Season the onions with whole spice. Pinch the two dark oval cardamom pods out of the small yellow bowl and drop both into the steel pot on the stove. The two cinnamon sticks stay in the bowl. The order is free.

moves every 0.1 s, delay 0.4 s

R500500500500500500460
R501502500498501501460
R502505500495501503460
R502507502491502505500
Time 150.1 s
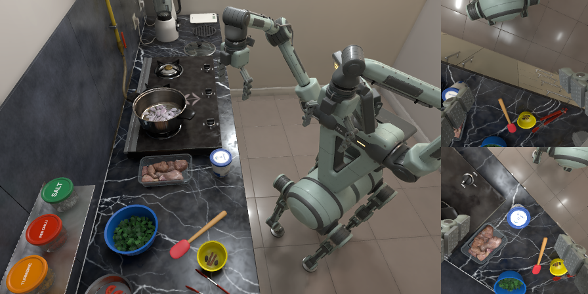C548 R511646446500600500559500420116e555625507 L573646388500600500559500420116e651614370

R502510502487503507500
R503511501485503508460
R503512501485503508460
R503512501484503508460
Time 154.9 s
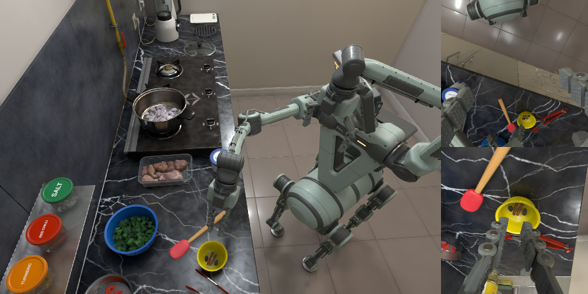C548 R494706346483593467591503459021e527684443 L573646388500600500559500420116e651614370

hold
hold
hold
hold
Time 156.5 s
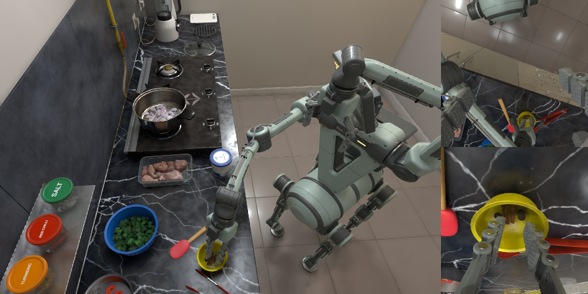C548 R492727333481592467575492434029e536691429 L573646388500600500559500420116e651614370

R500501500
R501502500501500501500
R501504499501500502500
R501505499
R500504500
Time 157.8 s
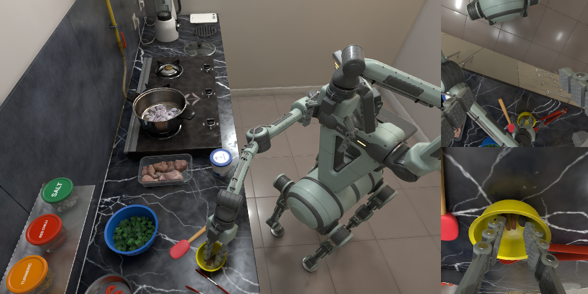C548 R491730334479592468575495434029e535693430 L573646388500600500559500420116e651614370

hold
hold
hold
hold
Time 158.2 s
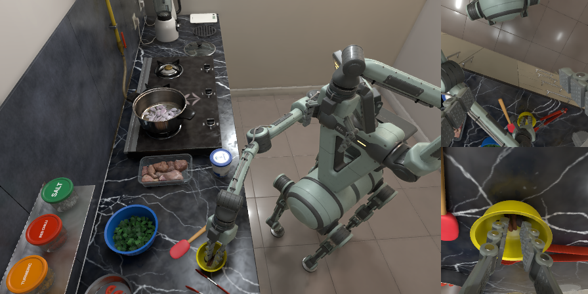C548 R491730334478593469575495434017e536693429 L573646388500600500559500420116e651614370

R498500501
R497500501500499500500
R498500500501497502500
R501500498503494504497
R504499496506490506500
R504499496507487507500
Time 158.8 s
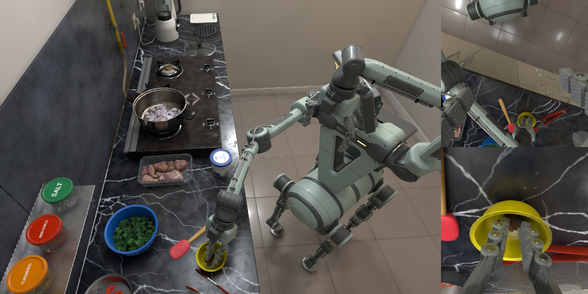C548 R491730334479593469575495434017e535693430 L573646388500600500559500420116e651614370

R504499497507487508500
R503499497507488507500
R502500497506490506500
R502501498504493504500
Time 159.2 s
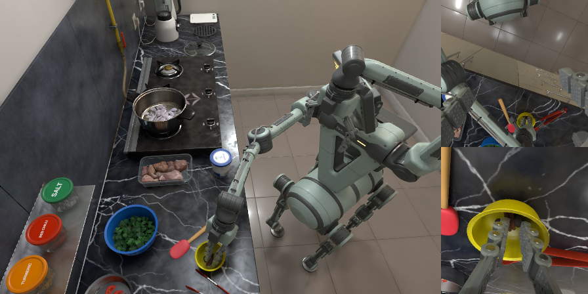C548 R491730333476593472581502441017e537691427 L573646388500600500559500420116e651614370

R501501500502496502500
hold
R500500500
hold
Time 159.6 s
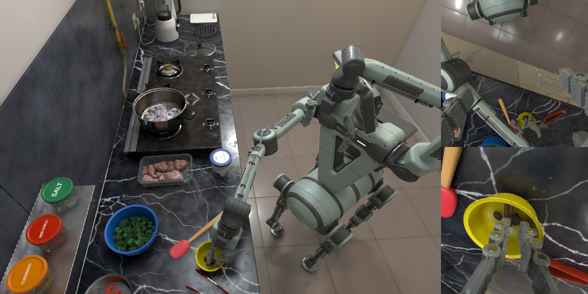C548 R493729332472593477589517457014e541689424 L573646388500600500559500420116e651614370

R500500499499500500500
R500499499494498503500
R500500500489496505500
R500502501491497503500
R500502501
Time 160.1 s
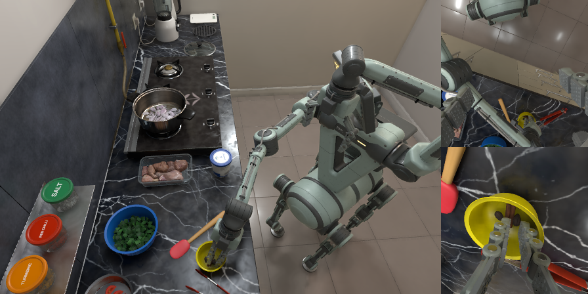C548 R493730332471593477590519461014e541690423 L573646388500600500559500420116e651614370

R499501500
R498502502 L500500500
R499503501
R499504500
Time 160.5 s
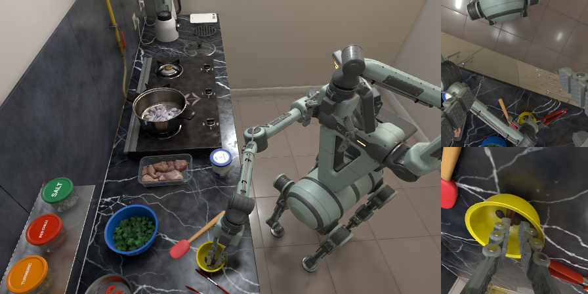C548 R493730332467588466591519462014e533695433 L573646388500600500560500420116e651614369

R500503500
R500503500
hold
hold
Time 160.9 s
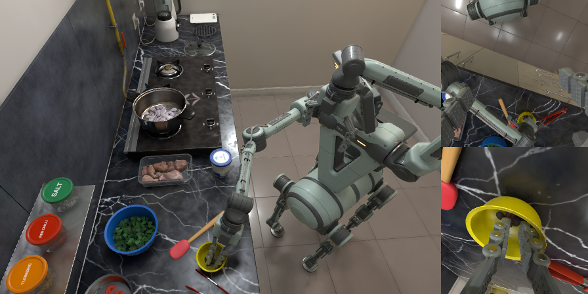C548 R492730332467588466591519462014e532696434 L573646388500600500559500420116e651614369

hold
R500503500501500499494
hold
R500503500500500500500
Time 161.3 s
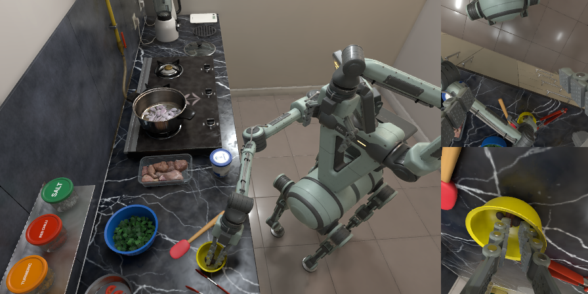C548 R492731332467588465591519462014e532696434 L573646388500600500559500420116e651614369

hold
hold
hold
hold
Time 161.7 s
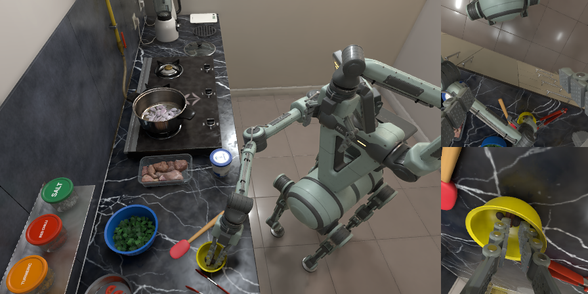C548 R492731332468588466591519462014e532696433 L573646388500600500559500420116e651614369

hold
R500502500
R500499500
R500496500501501499519
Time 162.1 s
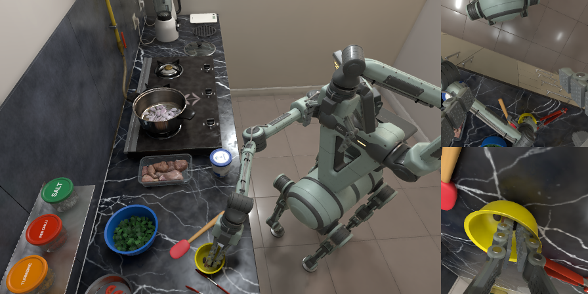C548 R492731332467588465591519462006e532696434 L573646388500600500559500420116e651614369

R497494499501503495500
R494495498501504491500
R493497498501505490500
R495497499501505491500
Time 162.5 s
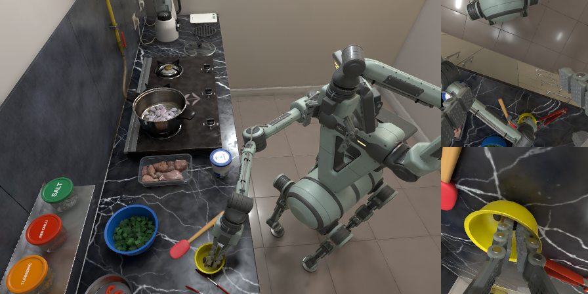C548 R492731332467588466591519462006e532696434 L573646388500600500559500420116e651614369

R498498500501503494500
hold
hold
hold
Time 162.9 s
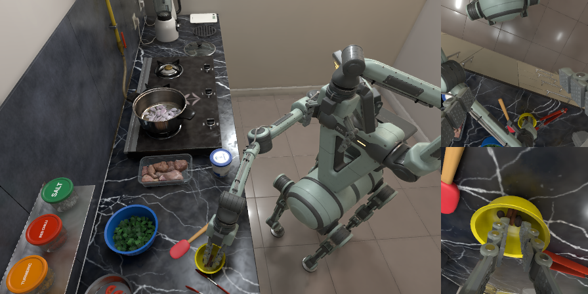C548 R490729332476592469590509457024e537691427 L573646388500600500559500420116e651614370

R500500499498497503491
R500500498496493505500
R500501499494491507500
R501500498492490508500e476517528
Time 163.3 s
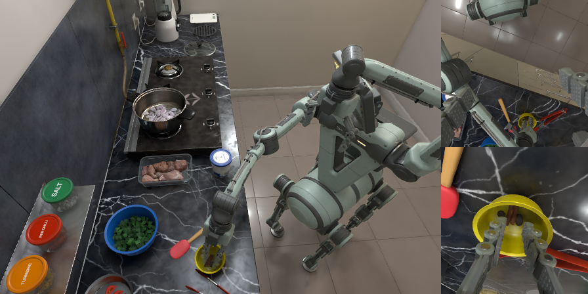C548 R490728332480593470589504455025e541688424 L573646388500600500559500420116e651614370

R501501499493491506500
R501501499495493504500
R502501498
R502502497
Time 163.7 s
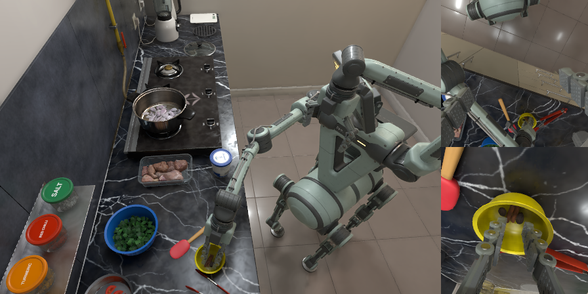C548 R490728331476590463592509463025e535693431 L573646388500600500559500420116e651614369

R502504498500499500500
R500505499
R497503501
R497502501
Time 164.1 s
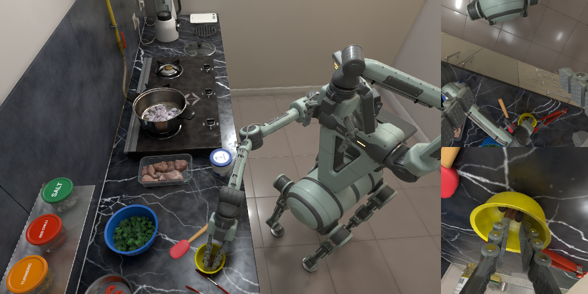C548 R490728330474585454595514471016e529698438 L573646388500600500559500420116e651614370

R498504501
R499506500
R499505500
hold
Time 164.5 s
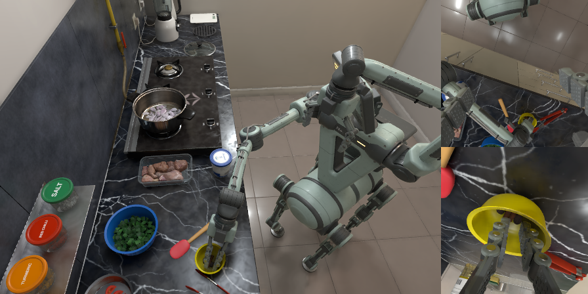C548 R490730330474585454595514472016e530699438 L573646388500600500559500420116e651614370

R498505500
hold
R498505501
hold
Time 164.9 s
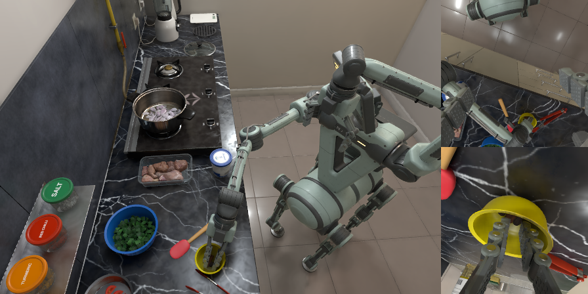C548 R490730330474584453595514472016e529699438 L573646388500600500559500420116e651614370

R498505501
R498505501
hold
hold
